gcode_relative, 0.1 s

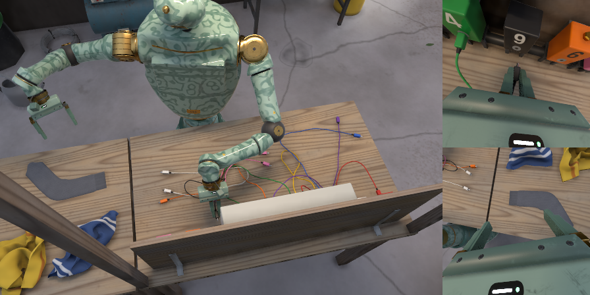R 341 -491 264, 42 30 -86, 58 -82 0, 110. L 586 127 84, 60 15 -79, 26 -97 1, 13. Base. Camera 988 181 1320, -49 -4 -87, -6 100 -1

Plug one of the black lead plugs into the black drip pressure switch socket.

T2 G91 G1 X4.5 Y3.0 Z0.7 A0.0 B0.0 C0.6 S0.0
